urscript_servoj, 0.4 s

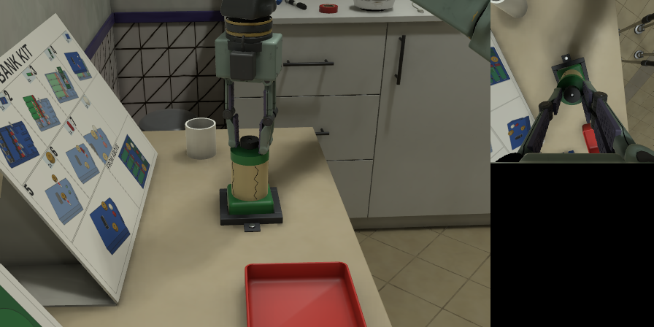R joints 57 109 -81 114 111 -91 -18, 655 25 126, 0 0 -100, -97 23 0, 35. Torso joints 617. Camera 659 812 474, 0 -89 -45, -100 0 -1
servoj([0.9924, 1.8983, -1.4120, 1.9865, 1.9374, -1.5798, -0.3173])
rq_move(180)
set_torso([0.617])

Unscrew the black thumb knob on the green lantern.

servoj([0.9924, 1.8966, -1.4162, 1.9890, 1.9326, -1.5768, 0.5836])
set_torso([0.619])
